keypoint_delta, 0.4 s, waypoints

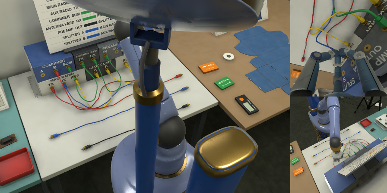R -49 894 1106, -3 100 8, -44 -8 89, 4, tips 0 -9 144, 10 3 146, -10 3 145. Base. Camera 1024, 1 73 68, 100 -2 0

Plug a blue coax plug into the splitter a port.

R495501507498500503501501494t500506497i485494491m515494491 B500500500
